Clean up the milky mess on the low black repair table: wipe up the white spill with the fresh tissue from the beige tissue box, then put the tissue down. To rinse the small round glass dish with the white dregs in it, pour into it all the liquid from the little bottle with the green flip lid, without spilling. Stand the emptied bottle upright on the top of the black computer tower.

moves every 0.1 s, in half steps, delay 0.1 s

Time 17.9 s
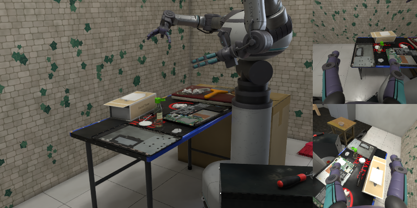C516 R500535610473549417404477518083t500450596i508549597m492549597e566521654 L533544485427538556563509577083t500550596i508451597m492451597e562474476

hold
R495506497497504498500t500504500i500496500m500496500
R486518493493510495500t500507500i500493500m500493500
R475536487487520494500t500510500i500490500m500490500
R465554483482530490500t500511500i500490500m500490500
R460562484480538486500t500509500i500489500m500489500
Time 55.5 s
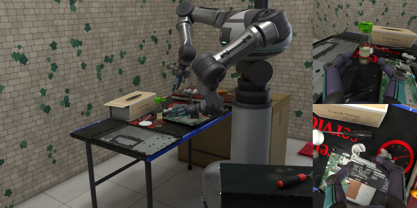C516 R516590601467594509527500596039t500474596i508524597m492524597e534508634 L511600548410520538539500592046t500529596i508472597m492472597e538551496

L493500503
L483502507
L469506513
L460508516
L460508516
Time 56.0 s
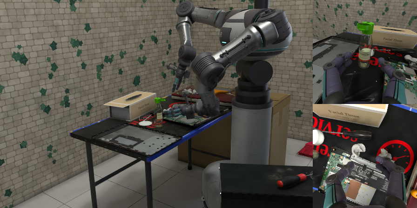C516 R516590601467594509527500596039t500474596i508524597m492524597e534508634 L506601550410520538539500592046t500529596i508472597m492472597e537551497

L464508514
L469506513
L476504510
L483504507
L489502505
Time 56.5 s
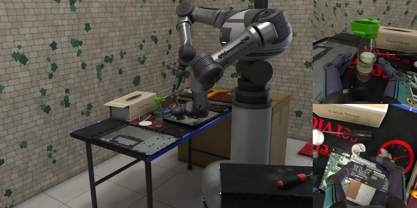C516 R516590601467594509527500596039t500474596i508524597m492524597e534508634 L498603554410520538539500592046t500529596i508472597m492472597e537551502

hold
L497500501
Lt500498500i500502500m500502500
Lt500495500i500505500m500505500
hold
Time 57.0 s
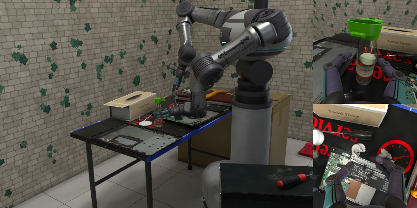C516 R516590601467594509527500596039t500474596i508524597m492524597e534508634 L496603554410520538539500592045t500529596i508473597m492473597e537551503

Lt500495500i500505500m500505500
Lt500495500i500505500m500505500
Lt500495500i500505500m500505500
Lt500495500i500505500m500505500
Lt500494500i500505500m500505500
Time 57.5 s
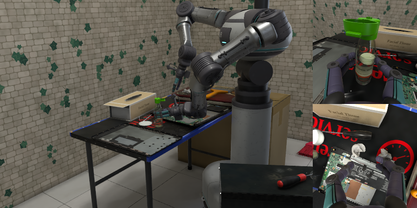C516 R516590601467594509527500596039t500474596i508524597m492524597e534508634 L497603554410520538539500592030t500521596i508480597m492480597e537551503

Lt500499499i500502500m500500501
Lt500493498i500504499m500504499
Lt500486495i500509497m500510497
Lt500482493i500513496m500514495
Lt500483494m500513496
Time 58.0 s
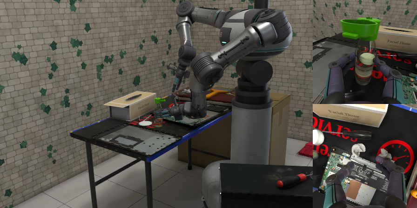C516 R516590601467594509527500596039t500474596i508524597m492524597e534508634 L497603554410520538539500592027t500519596i508481596m492481597e537551503

Lt500483494i500513496m500514496
hold
hold
L500490500
L497478498498500499500
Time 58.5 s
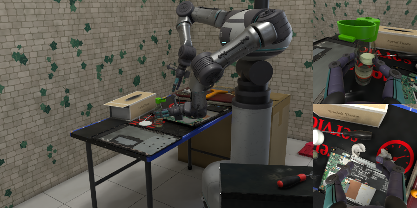C516 R516590601467594509527500596039t500474596i508524597m492524597e534508634 L497603554410520538539500592025t500518595i508482596m492481596e537551503

L486466493492500502500t500487496i500510498m500512497
L474462489484500506500t500489497i500509498m500510497
L463474487473502511500
L455488484464504514500
L454502483460504516500
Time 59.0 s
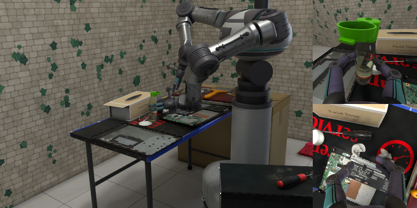C516 R516590601467594509527500596039t500474596i508524597m492524597e534508634 L490596551409521536539517590026t500519596i508482596m492481596e534544501

L455510484458502515500
L455514484457502516500
L457516485457504516500
L465518488455506515500
L474518489456506514500
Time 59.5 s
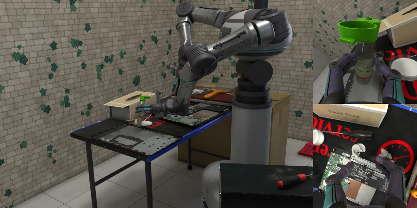C516 R516590601467594509527500596039t500474596i508524597m492524597e534508634 L478599547407521530537556574026t500519596i508482596m492481596e534544506

L485516494458506515500
L494514498459508513500
L497512501462508513500
L499510502466508510500
L499506502475506507500
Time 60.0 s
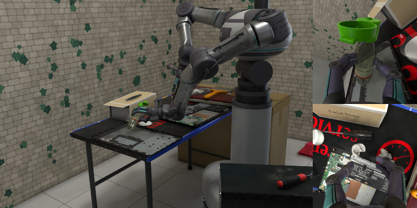C516 R516590601467594509527500596039t500474596i508524597m492524597e534508634 L474603546406520529531584545026t500519596i508482596m492481596e536548512

L500504500485502504500
L500502500493500503500
hold
hold
L499502502493502503500
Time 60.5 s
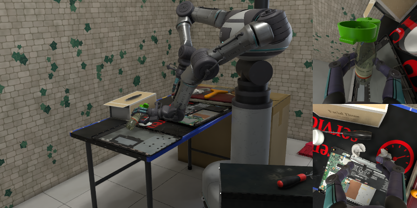C516 R516590601467594509527500596039t500474596i508524597m492524597e534508634 L474604546406520529529589535026t500519596i508482596m492481596e537549513

L497504501487504505500
L496504499478504507500
L496504499473506508500
L496504502472506509500
L498502503472506509500
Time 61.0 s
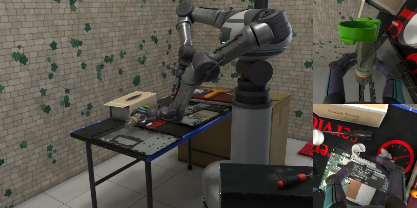C516 R516590601467594509527500596039t500474596i508524597m492524597e534508634 L473605546406519529525595518026t500519596i508482596m492481596e538551515

L499500502477504508500
L500500500481504506500
L500498500485504504500
L497498501488502504500
L499498502489502505500
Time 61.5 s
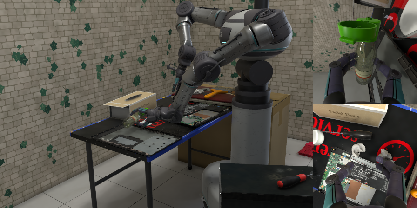C516 R516590601467594509527500596039t500474596i508524597m492524597e534508634 L473605547406519530519598498026t500519596i508482596m492481596e539551516

L500498500489502505500
L500498500489502502500
L497496501489502502500
L497496501491502503500
L500498500491502503500
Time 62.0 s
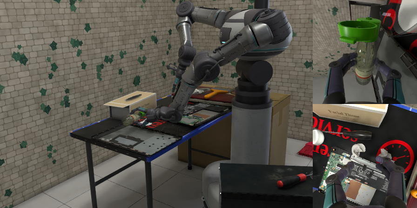C516 R516590601467594509527500596039t500474596i508524597m492524597e534508634 L472605547406519529516598488026t500519596i508482596m492481596e539551517

L500498500489502505500
L499496502489502505500e502502494
L499496502491502503500
L500498500491502503500
L499496502491502503500
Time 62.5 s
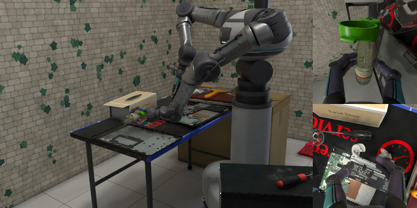C516 R516590601467594509527500596039t500474596i508524597m492524597e534508634 L472604547406518529512597479026t500519596i508482596m492481596e539551516

L499496502489502502500
L501496503489502502500
L501496503489502505500
L501496503489502505500
L501496503491502503500e497498493
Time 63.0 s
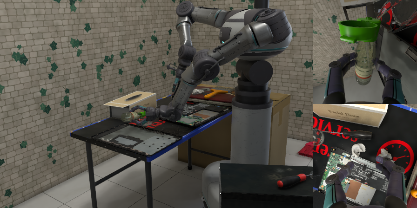C516 R516590601467594509527500596039t500474596i508524597m492524597e534508634 L472604548406518529508595469026t500519596i508482596m492481596e538550517

L501494503491502503500
L501494503489502505500
L499494504488502504500
L501494506488502504500
L501494506488502504500e498498496
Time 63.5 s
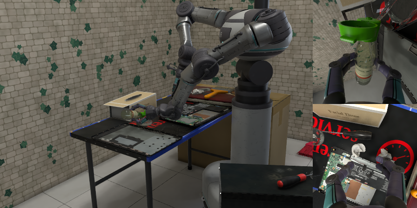C516 R516590601467594509527500596039t500474596i508524597m492524597e534508634 L472602549406518529505591459026t500519596i508482596m492481596e538549516

L501494506485504504500
L503492507481504506500
L504490512480504508500
L505490513478504507500e496496499
L505490513475504507500e496496495
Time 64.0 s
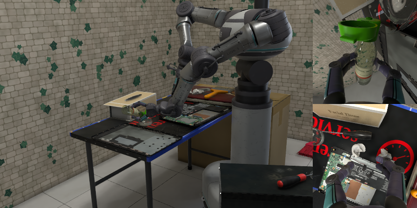C516 R516590601467594509527500596039t500474596i508524597m492524597e534508634 L473600551406518530498583444026t500519596i508482596m492481596e537548517

L504490512475504507500e497496498
L502490511478504507500e497496501
L502492508484504506500
L501496503489502505500
L502498501
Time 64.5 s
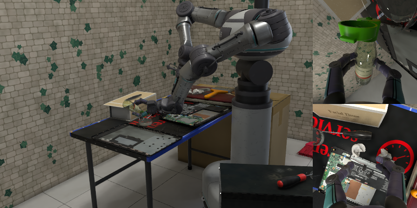C516 R516590601467594509527500596039t500474596i508524597m492524597e534508634 L473598554406517530491571430026t500519596i508482596m492481596e536546516

hold
hold
hold
hold
hold
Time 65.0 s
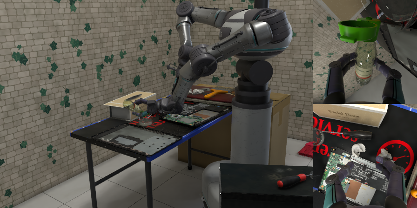C516 R516590601467594509527500596039t500474596i508524597m492524597e534508634 L473598554406517529491570429026t500519596i508482596m492481596e536546516

hold
L498502496509498497500
L497504491519496494500
L495508482532494488500
L494508477545492485500
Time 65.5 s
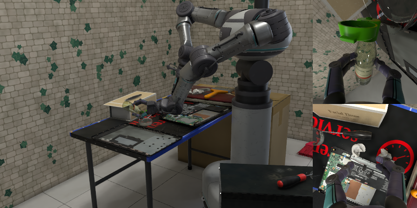C516 R516590601467594509527500596039t500474596i508524597m492524597e534508634 L473599553406518529495577436026t500519596i508482596m492481596e536547516

L494510477550492484500
L498510479552490485500
L501510484552490485500
L504510491553490483500
L505508493551490482500
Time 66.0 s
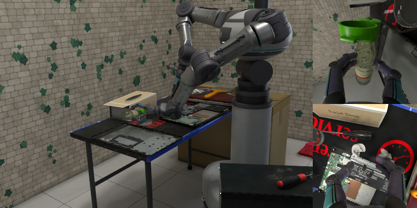C516 R516590601467594509527500596039t500474596i508524597m492524597e534508634 L472602547406518530512597479026t500519596i508482596m492481596e537550511

L506504495550490484500
L519498486550490484500
L534488472549490483500
L552478456544492482500e488472416
L570474444543494484500
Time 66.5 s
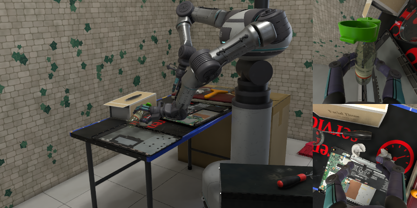C516 R516590601467594509527500596039t500474596i508524597m492524597e534508634 L478601543407520530528592526026t500519596i508482596m492481596e536549504

L579472438542494485500
L583478436541494482500t500486495i500510497
L586484436541494482500t500484495i500511497m500512497
L587490434540492484500t500483493i500513496m500513496
L586496433537494485500
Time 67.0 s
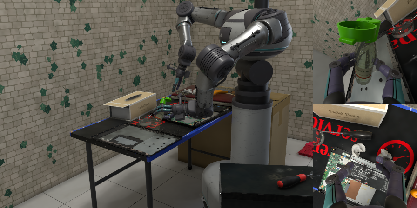C516 R516590601467594509527500596039t500474596i508524597m492524597e534508634 L500595525408523532539569561025t500518596i508482596m492481596e539543478

L586500433535494485500t500486495i500511497m500512497
L586502433534494487500t500489497i500509498m500510498
L587502431531496487500
L587502431527496489500
L586504433524496490500
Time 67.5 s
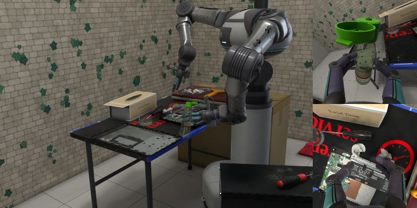C516 R516590601467594509527500596039t500474596i508524597m492524597e534508634 L523596506410525535542541581025t500518596i508482597m492481597e554541460

L586504433523496492500
L586504433521496490500
L586506433521496490500e564488471
L583508433523496492500e556490478
L578516437522498493500e541502490
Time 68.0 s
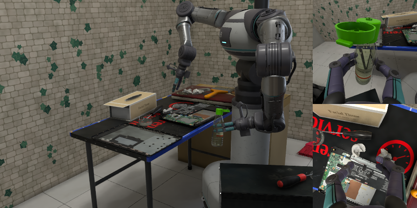C516 R516590601467594509527500596039t500474596i508524597m492524597e534508634 L546597487410525536541519589025t500519596i508482597m492481597e571538449

L568528445520498492500
L549546461517496493500
L528558478515496493500
L511552491511498495500
L503536499
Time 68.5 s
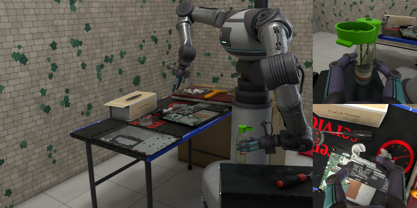C516 R516590601467594509527500596039t500474596i508524597m492524597e534508634 L560608476411525539540501592025t500519596i508482597m492481597e576545451

L500518500
L500506500
L500500500500500500500
hold
L500500500
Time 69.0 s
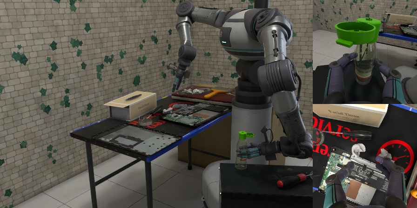C516 R516590601467594509527500596039t500474596i508524597m492524597e534508634 L560611476411525539540500592025t500519596i508482597m492481597e575550453

L500504500
L500510500499500497500
L501514503
L501514503499500497500
L500510500
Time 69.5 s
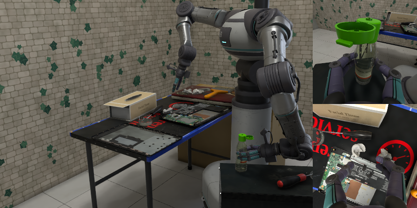C516 R516590601467594509527500596039t500474596i508524597m492524597e534508634 L560614477412526539540500592025t500519596i508482597m492481597e575552454

L500506500
Lt500487496m500511497
Lt500486495i500510497m500512496
Lt500484494i500511497m500513496
Lt500483494
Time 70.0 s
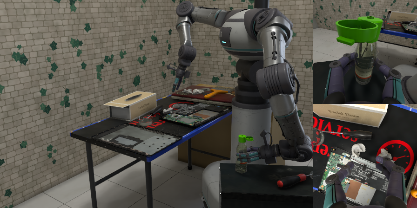C516 R516590601467594509527500596039t500474596i508524597m492524597e534508634 L560615477412527539540500592025t500519596i508483596m492482596e575553455

Lt500487496i500508498m500510497
L501502498t500496499i500503499m500503499
L501504498t500501500i500499500m500499500
hold
Lt500501500i500499500m500499500
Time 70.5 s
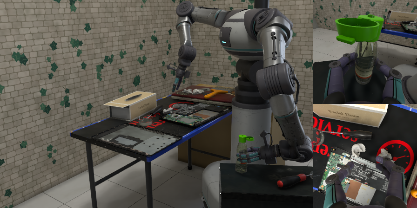C516 R516590601467594509527500596039t500474596i508524597m492524597e534508634 L560615476412527539540500592027t500520596i508482596m492480596e575553455

Li500499500m500499500
Lt500503500i500497500m500497500
Lt500507500i500493500m500494500
Lt500510500i500489500m500490500
Lt500509500i500490500
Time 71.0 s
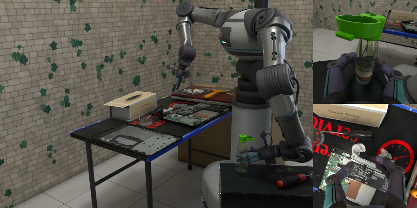C516 R516590601467594509527500596039t500474596i508524597m492524597e534508634 L560615476412527539540500592036t500524596i508478597m492477596e575553455

Lm500494500
Li500496500
hold
hold
hold
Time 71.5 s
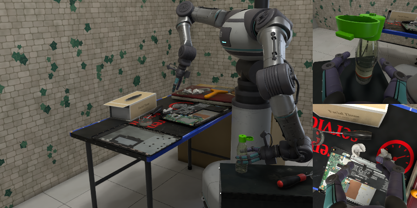C516 R516590601467594509527500596039t500474596i508524597m492524597e534508634 L560615476412527539540500592051t500532596i508469597m492469596e575553455

hold
hold
hold
hold
L507498497
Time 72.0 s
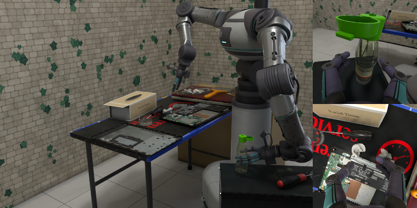C516 R516590601467594509527500596039t500474596i508524597m492524597e534508634 L560615476412527539540500592051t500532596i508469597m492469596e575553455

L517494493
L535486485
L550476481
L555460477
L555446477
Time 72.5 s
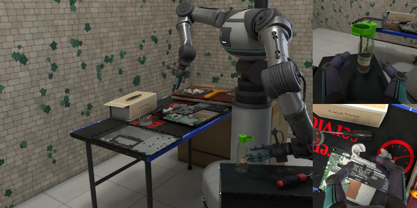C516 R516590601467594509527500596039t500474596i508524597m492524597e534508634 L569611473412527539540500592051t500532596i508469597m492469596e578552454

L541448482e531458473
L527460489e533460477
L513478495
hold
hold
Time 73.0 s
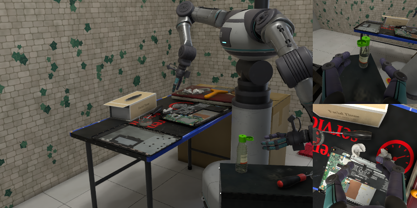C516 R516590601467594509527500596039t500474596i508524597m492524597e534508634 L577601469412527538540500592051t500532596i508469597m492469596e585543448

hold
hold
hold
hold
hold
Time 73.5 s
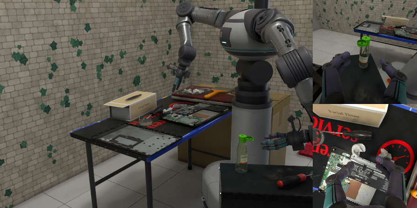C516 R516590601467594509527500596039t500474596i508524597m492524597e534508634 L577601469412527539540500592051t500532596i508469597m492469596e585543448

hold
hold
hold
hold
hold
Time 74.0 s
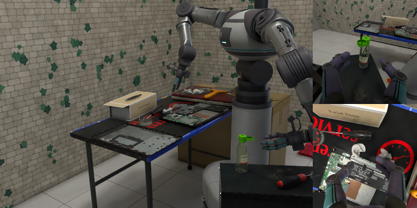C516 R516590601467594509527500596039t500474596i508524597m492524597e534508634 L577601469412527539540500592051t500532596i508469597m492469596e585543448

hold
hold
hold
hold
hold
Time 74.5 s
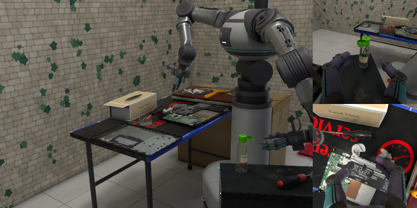C516 R516590601467594509527500596039t500474596i508524597m492524597e534508634 L577601469412527539540500592051t500532596i508469597m492469596e585543448

done
